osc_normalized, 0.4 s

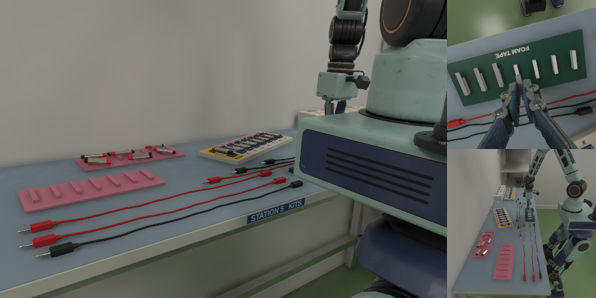R 333 -246 67, 0 0 -100, -1 100 0, 8. Base. Camera -188 500 284, 77 -58 -27, -60 -80 4

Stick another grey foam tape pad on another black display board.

[0.529, 0.089, 0.057, -0.002, 0.001, 0.162, 0.90, 0.000, 0.000, 0.000]
